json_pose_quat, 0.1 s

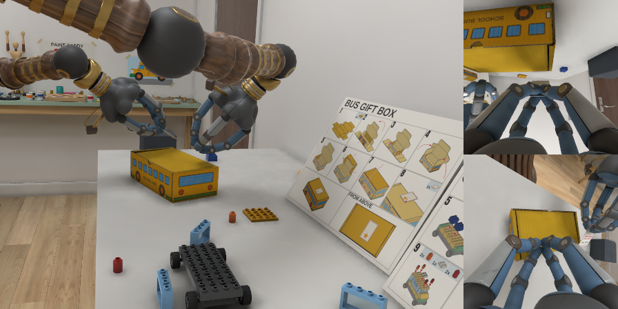R 736 -49 129, -46 45 -77, 70 72 0, 5, tips 0 -12 177, 12 0 178, 1 13 178, -11 2 179. L 697 121 145, 80 -7 -60, -37 73 -57, 2, tips 0 9 178, 10 -2 179, -2 -13 177, -13 -1 176. Base. Camera 151 -997 371, 57 79 -23, 82 -57 6
{"right": {"position": [0.736, -0.049, 0.129], "rotation": [0.316, -0.352, -0.871, -0.128], "gripper": 0.005, "thumb": [0.000, -0.012, 0.177], "index": [0.012, 0.000, 0.178], "middle": [0.001, 0.013, 0.178], "ring": [-0.011, 0.002, 0.179]}, "left": {"position": [0.697, 0.121, 0.145], "rotation": [0.404, -0.312, 0.839, -0.190], "gripper": 0.002, "thumb": [0.000, 0.009, 0.178], "index": [0.010, -0.002, 0.179], "middle": [-0.002, -0.013, 0.177], "ring": [-0.013, -0.001, 0.176]}, "base": [0.000, 0.000, 0.000]}

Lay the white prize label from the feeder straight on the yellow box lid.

{"right": {"position": [0.736, -0.050, 0.129], "gripper": 0.000, "index": [0.009, 0.001, 0.177], "middle": [0.001, 0.009, 0.177], "ring": [-0.009, 0.004, 0.176]}, "left": {"position": [0.687, 0.063, 0.147], "rotation": [0.406, -0.334, 0.833, -0.175], "gripper": 0.000, "thumb": [0.000, 0.002, 0.174], "index": [-0.001, 0.000, 0.172], "middle": [0.000, -0.009, 0.175], "ring": [-0.007, -0.001, 0.172]}}
